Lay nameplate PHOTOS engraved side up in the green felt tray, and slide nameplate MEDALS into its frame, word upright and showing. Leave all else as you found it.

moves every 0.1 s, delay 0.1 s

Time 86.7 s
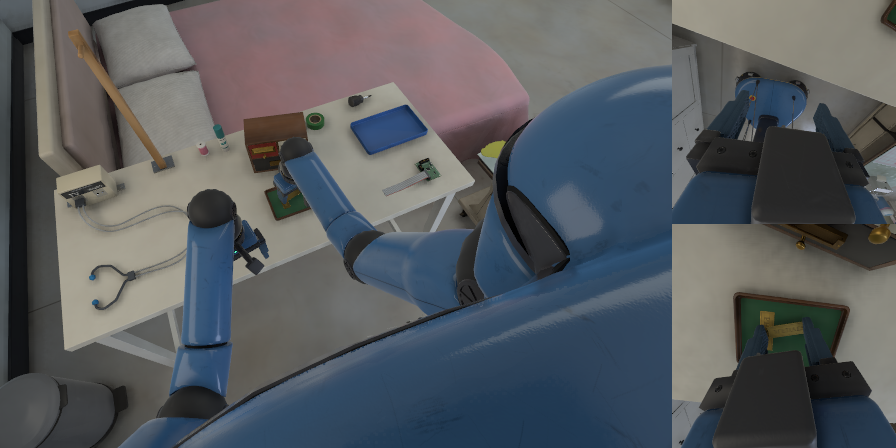C560 R467707389482596520576501565051e516640308 L447682322500600500583500555094e448644245

R501505500
R501502500
R501500500
R500498500499500499514
R500498500495500495500
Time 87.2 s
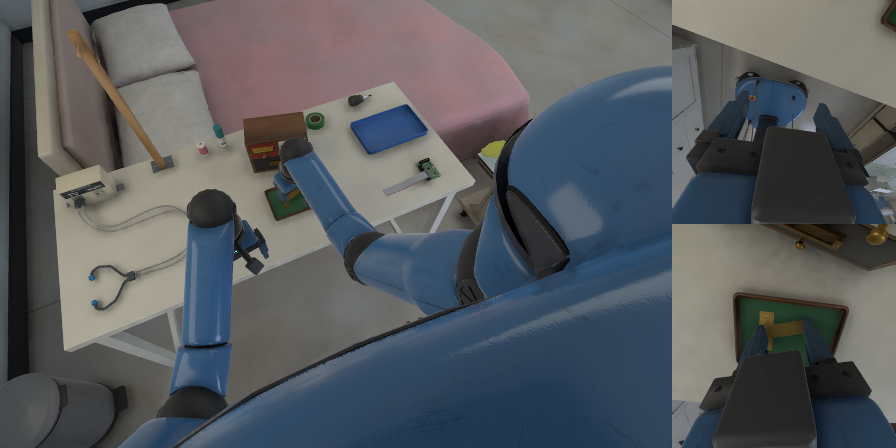C560 R467706388483597519576501565051e516640307 L447682322500600500583500555094e448644244

R499498499491500491537
R497500498488500489500
R496501496487500490500
R498500497492500494500
R500500499
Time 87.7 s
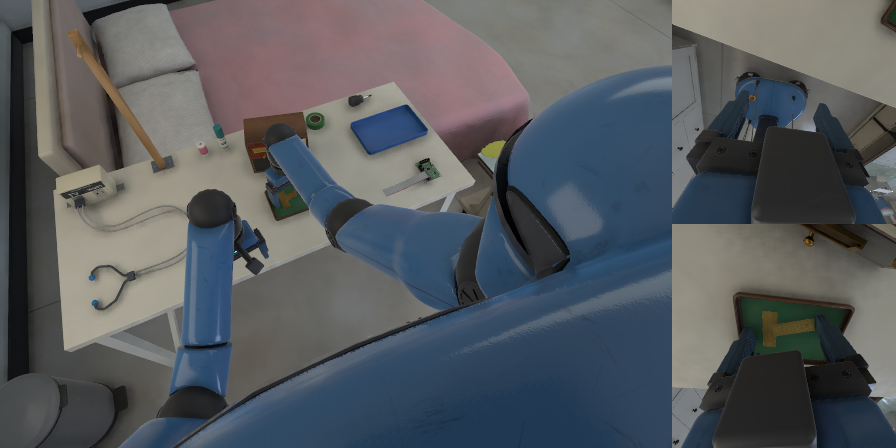C560 R466706387499600501576500565088e507629319 L447682322500600500583500556094e448644244

hold
R501499499500500500500
hold
hold
hold
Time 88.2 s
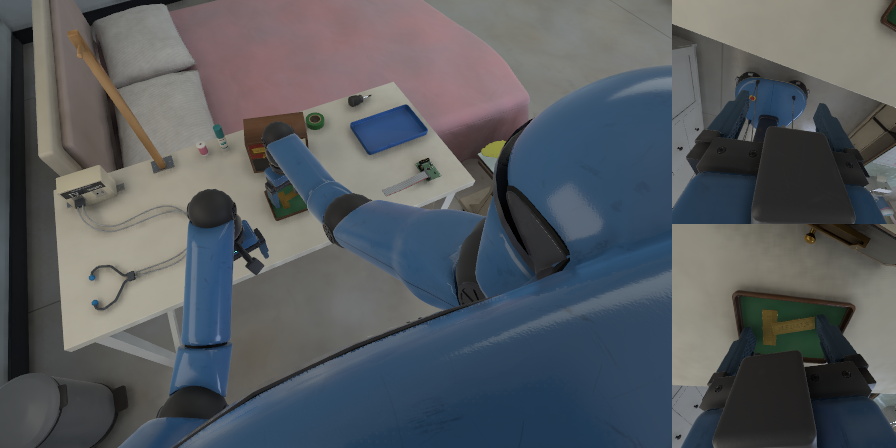C560 R466706387499600500576500565088e506629320 L447682322500600500583500555094e448644245

hold
R500500500
hold
hold
hold
hold
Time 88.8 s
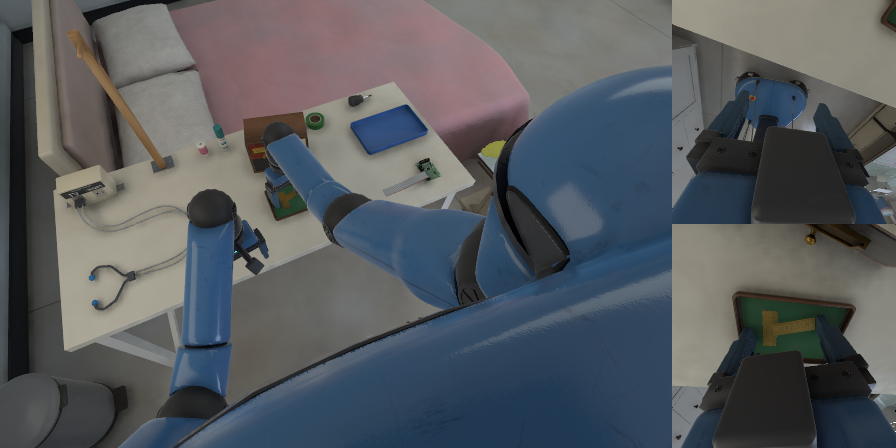C560 R466707387499600500576500565088e506629320 L447682322500600500583500555094e448644245

hold
R500500500500501500504
R499501500500502500500
hold
hold
R500501499
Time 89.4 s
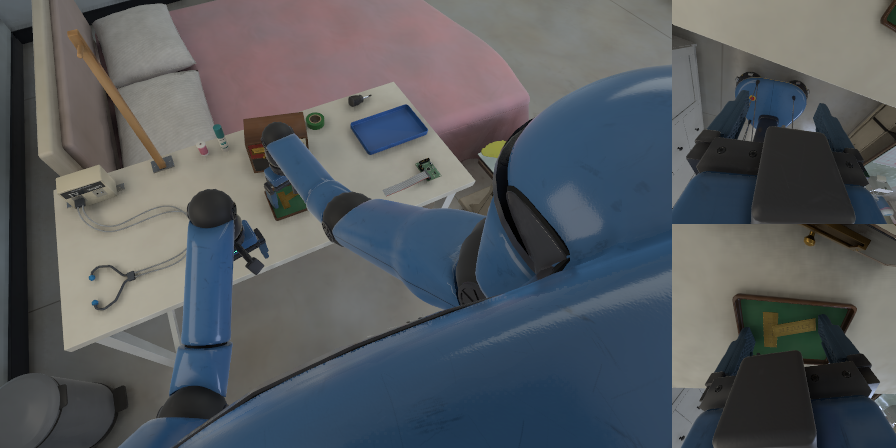C560 R466707387499600500577500563092e506628320 L447682322500600500583500555094e448644245

R500503499
R500504499500500499500
R500504500
hold
hold
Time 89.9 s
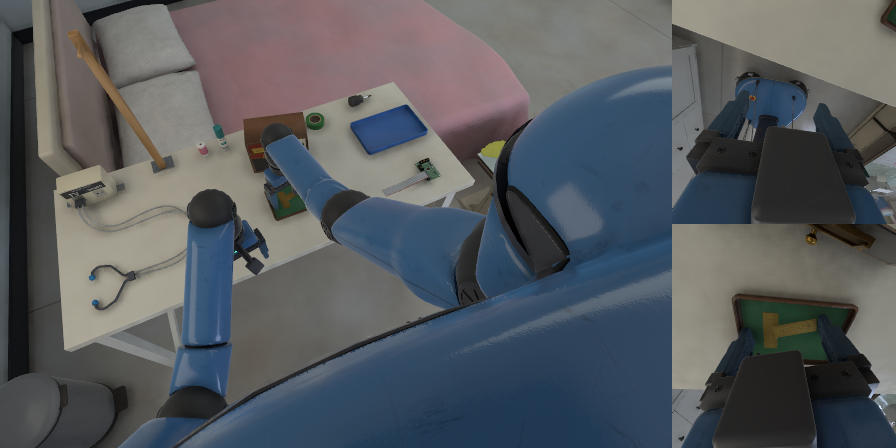C560 R465708387500600500577500563092e505627322 L447682322500600500583500555094e447644245

hold
R500504500501500500494
R500504499501500500488
R498504498
R498504498500500499489
R497504497
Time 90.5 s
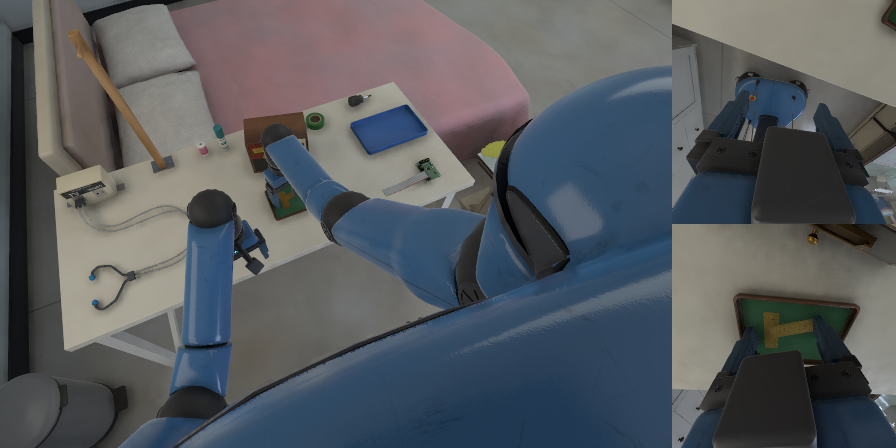C560 R465708387500600500577500563074e505628321 L447682322500600500583500555094e447644245

R497504497501500500494
R497504497
R498504497500500500495
R497504497
R497504497
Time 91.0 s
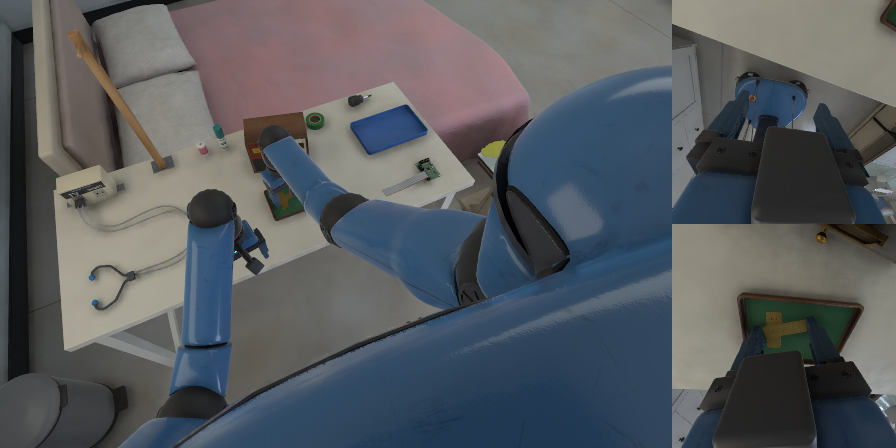C560 R464708386500600501577500563062e505628320 L447682322500600500583500555094e447644245

R497504497
R499504497
hold
hold
R500501499
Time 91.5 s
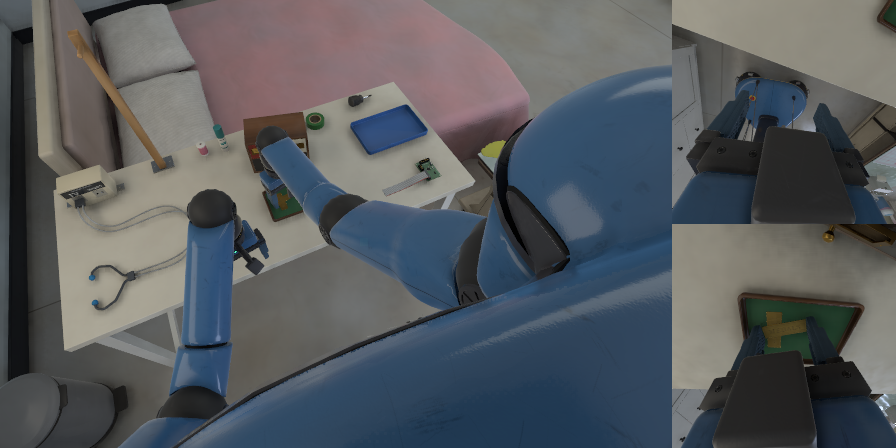C560 R463708385500600501577500563061e505628320 L447682322500600500583500555094e447644245

R500497500500500500512
R499496499
R497497498
hold
R499500499
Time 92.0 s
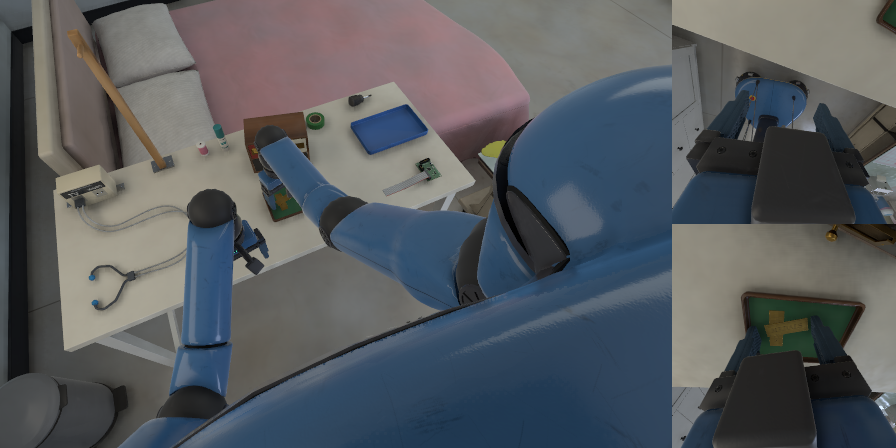C560 R462707384500600501577500563073e505629319 L447682322500600500583500555094e448644245

R500502500
R500504500
R500504500
R500504500500500499500
hold
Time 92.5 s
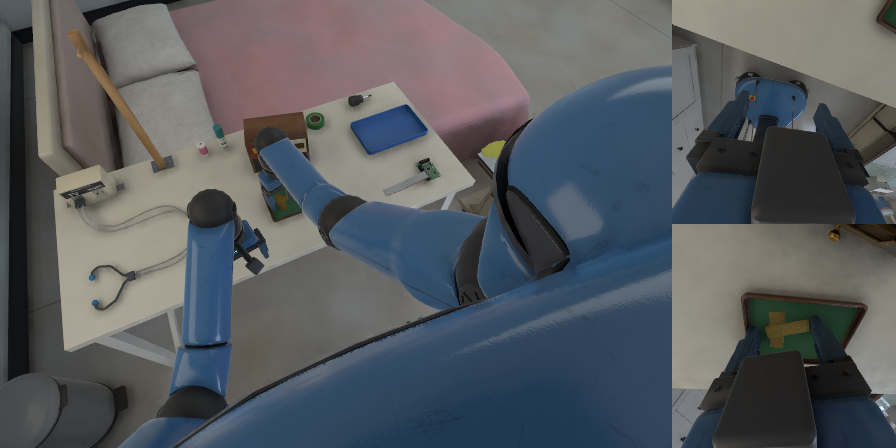C560 R462708384500600501577500563073e504629319 L447682322500600500583500555094e448644245

hold
hold
R500504499501500499494
hold
hold
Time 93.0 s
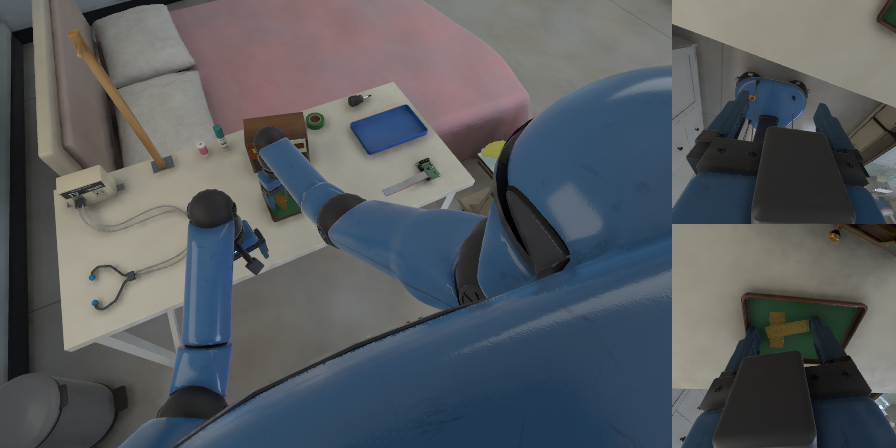C560 R462708384500600501577499564073e504628320 L447682322500600500583500555094e447644245

hold
hold
R501504500
R501504500501500500495
R500504499
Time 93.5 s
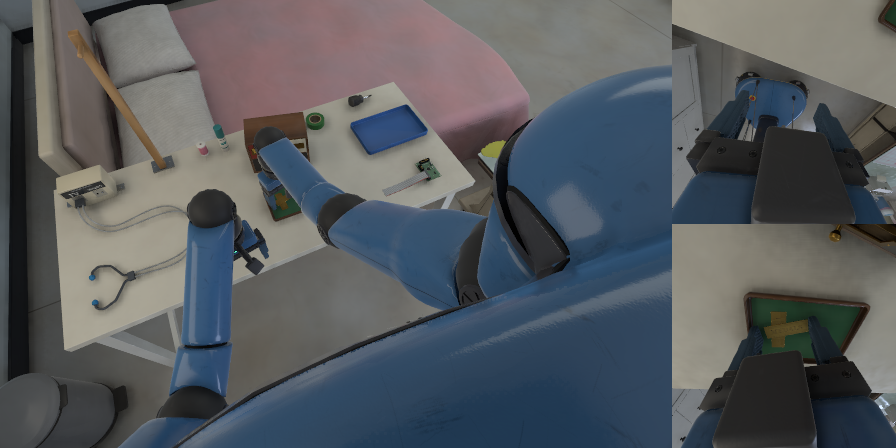C560 R462708384500600500577500564062e504628320 L447682322500600500583500555094e447644245

R498504498
R497505497
R498505497
R499505497
hold
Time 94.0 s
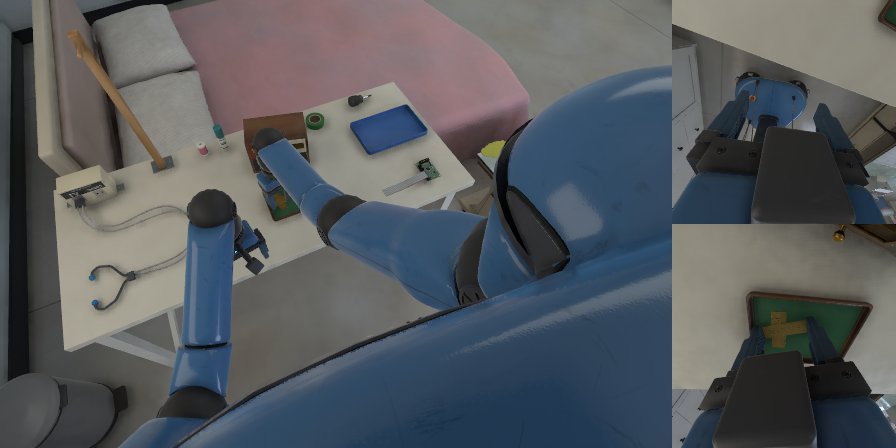C560 R461708384500600501577500564061e504628319 L447682322500600500583500555094e447644245

hold
hold
R500504499
R501503500499500500497
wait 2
R500502500500500500497
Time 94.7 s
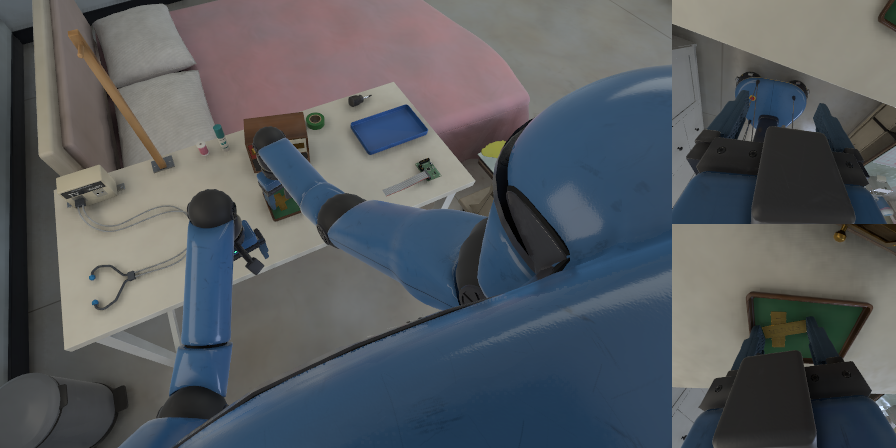C560 R461708384500600500577500564060e504628320 L447682322500600500583500555094e448644245

hold
hold
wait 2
R500500500
R500498500
R500495500
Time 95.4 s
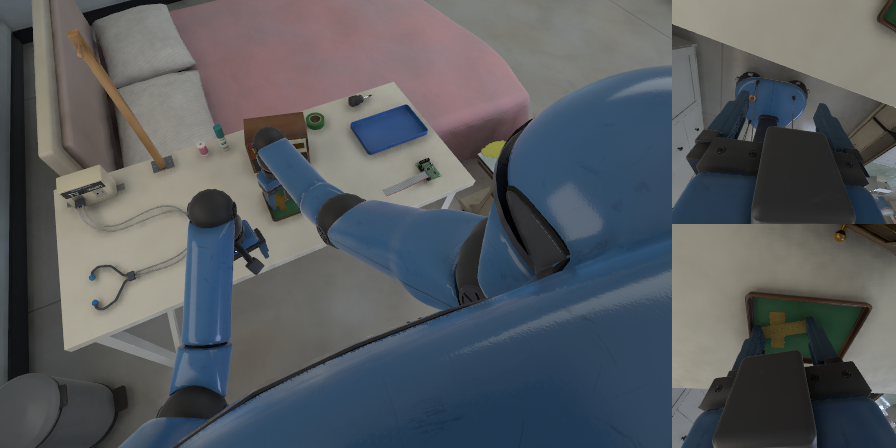C560 R461708384500600500577500564059e504628319 L447682322500600500583500555094e448644245

R500493500
hold
hold
hold
hold
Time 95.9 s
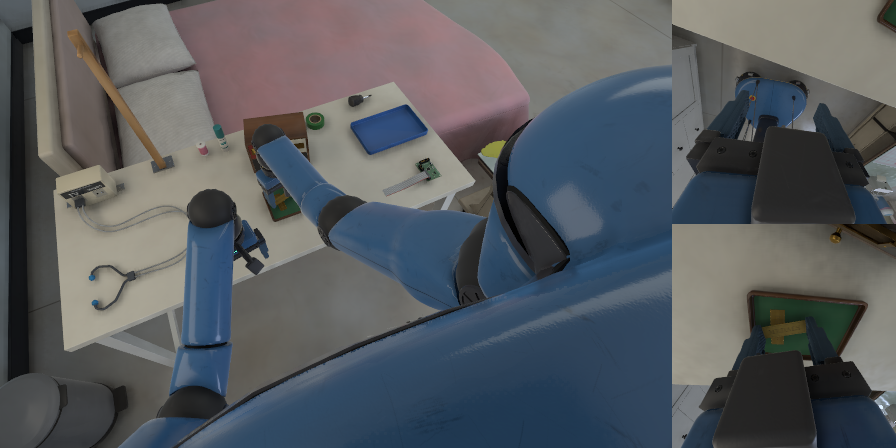C560 R461706384500600500577500564060e504629319 L447682322500600500583500555094e448644245

hold
hold
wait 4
R500496500500501500500
R500493499500502500500
R500495498500508500500
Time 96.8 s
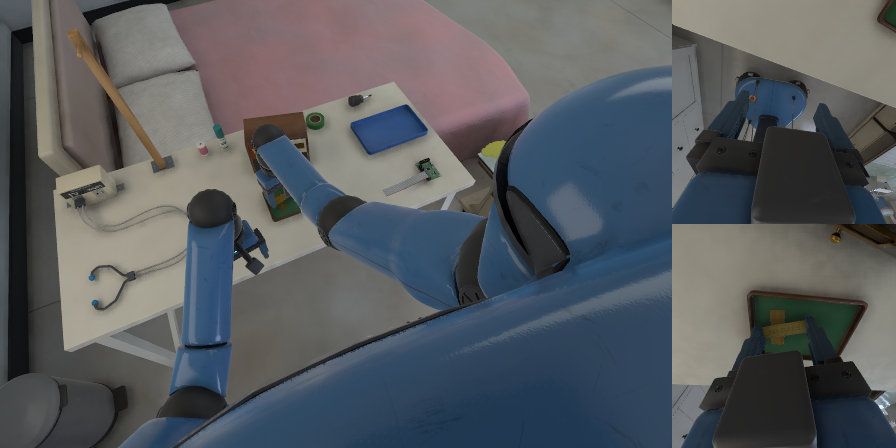C560 R461705384500600500578500563060e504629318 L447682322500600500583500555094e448644245

R500498498500514500500
R500500498500520500500
R500500498500524500500
R500500498500527500500
R500500498500528500500
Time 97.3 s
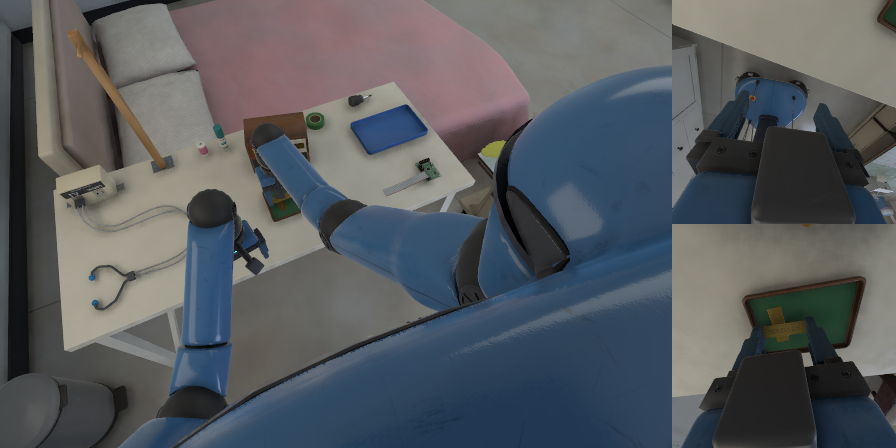C560 R461704383500600500595500533060e505630317 L447682322500600500583500555094e448644245

R500500497500528500500
R499499498500528500500
R499500499500529500500
R500500499500529500500
R500500499500528500500
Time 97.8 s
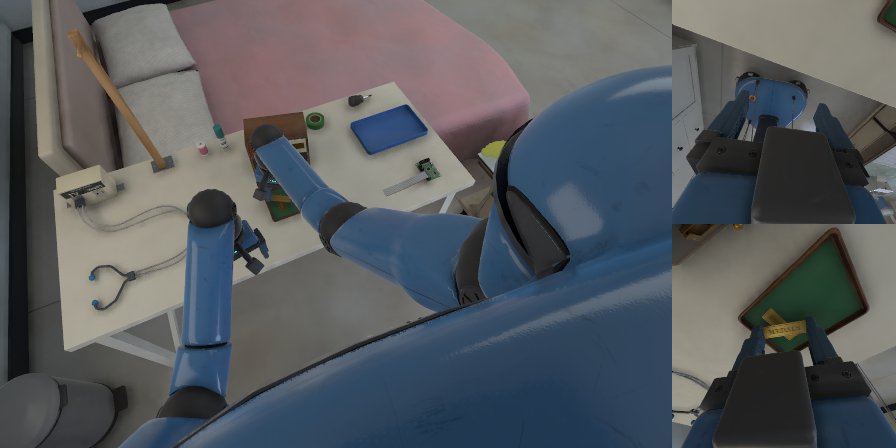C560 R461704382500600500599500484060e505630317 L447682322500600500583500555094e448644245

R500500500500528500500
R500499500500529500500
R500499501500529500500
R500500501500528500500
R501500501500527500500
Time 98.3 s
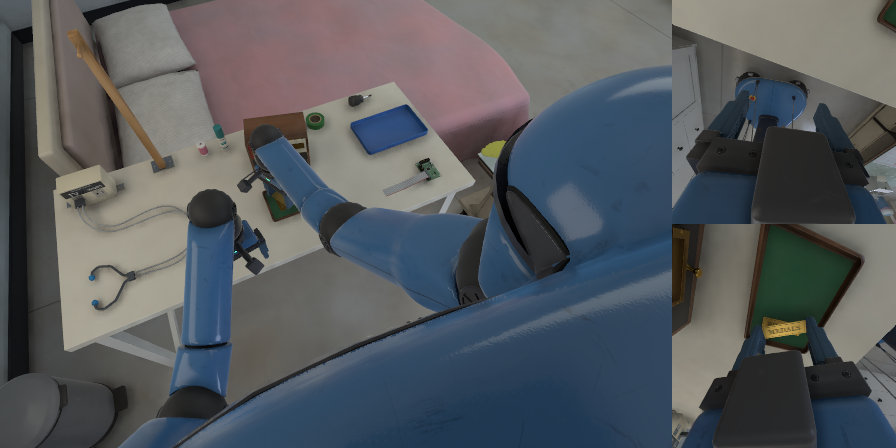C560 R461704382500600500572500431060e505630317 L447682322500600500583500555094e448644245

R501500501500524500500
R501500501500520501500
R500504501500512501500
R500508500500504500500
R500507500
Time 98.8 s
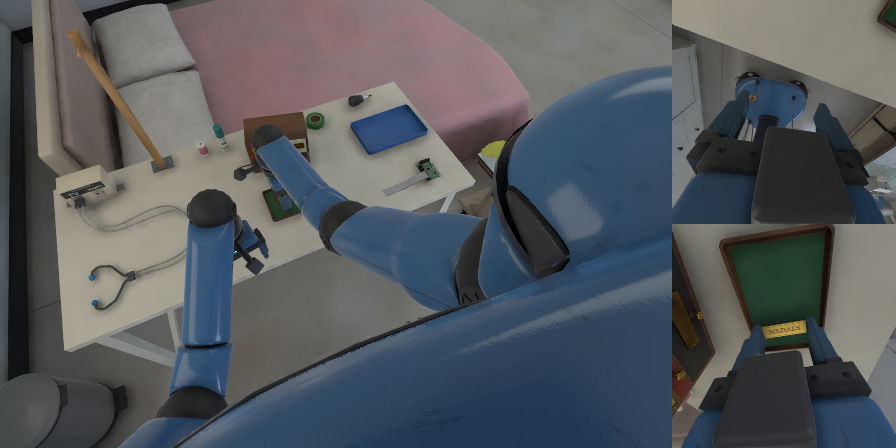C560 R461706382500600500544500410060e504630318 L447682322500600500583500555094e448644245

R500504500500500500500
R500502500
hold
hold
R500500500500500500506
hold
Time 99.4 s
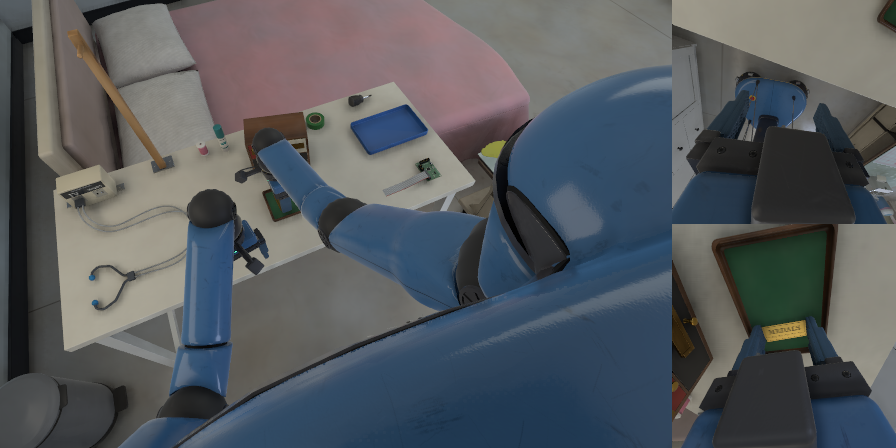C560 R461707382500600500544500410060e504629318 L447682322500600500583500555094e448644245

hold
hold
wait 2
R500499499
R500498499499500502500
R499497499498500505500
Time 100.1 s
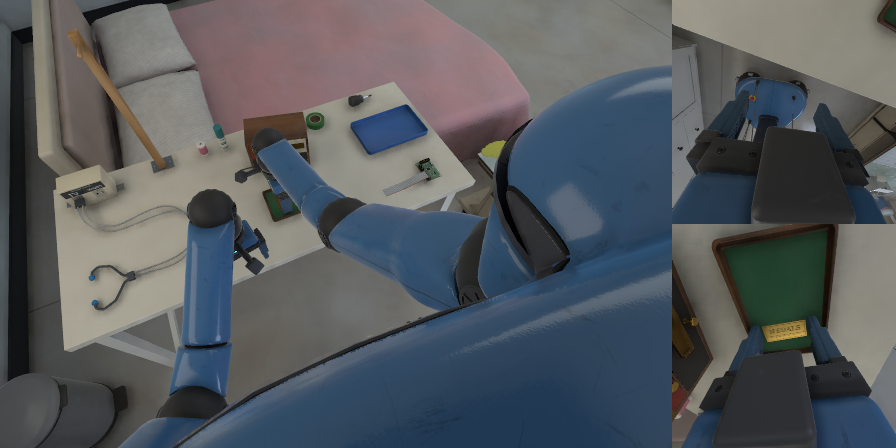C560 R461707382499600500544500410066e505629318 L447682322500600500583500555094e448644245

R499497500496500508500
R499497500494499512500
R499496500492499516500
R498497499490500520500
R498497499489500521500
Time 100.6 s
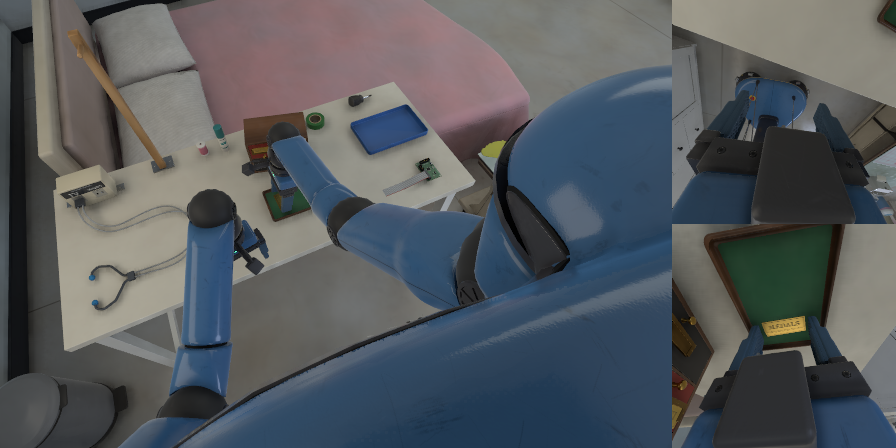C560 R460706382478597489545500410066e511630321 L447682322500600500583500555094e448644245

R499497499490499520500
R499497499492499516500
R500498499494500512500
R499498500496500508500
R500499500498500505500
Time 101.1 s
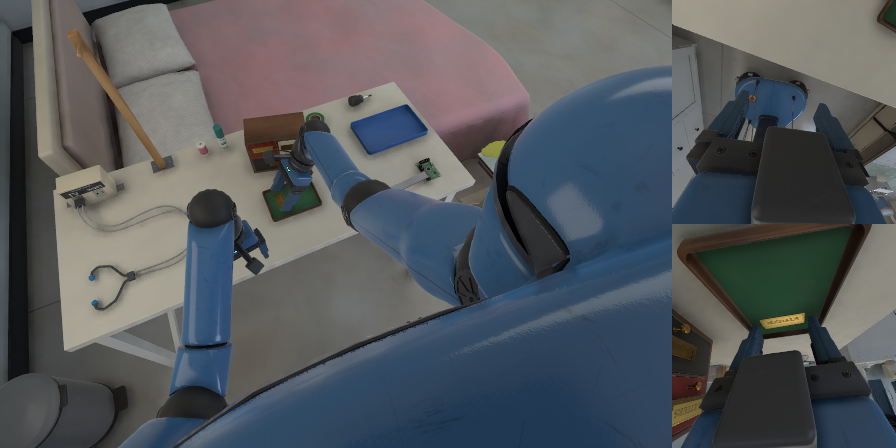C560 R459705382451584475545500411066e515627327 L447682322500600500583500555094e448644245

hold
hold
hold
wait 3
R500502499500501500500
R500503499
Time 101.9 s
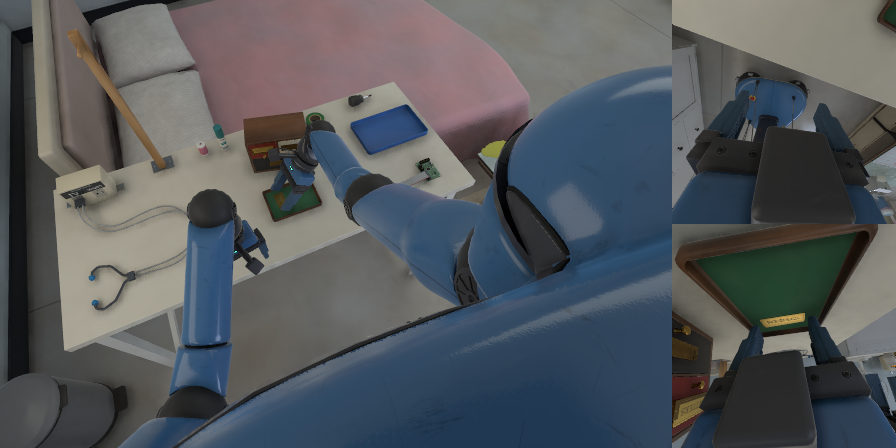C560 R459704382448581474545500411066e516626328 L447682322500600500583500555094e448644245

R500503500499501500500
R500502501
R501502500
hold
hold
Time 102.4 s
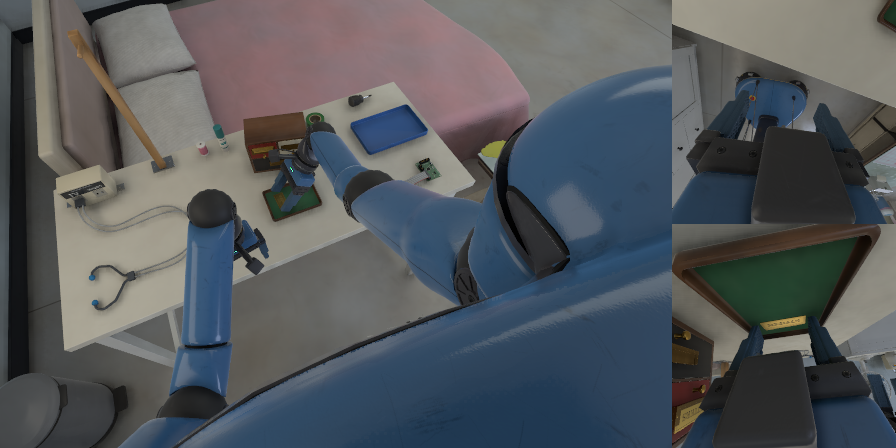C560 R459706382447581474544500410066e515624329 L447682322500600500583500555094e448644245

R501501499500500500496
hold
hold
hold
hold
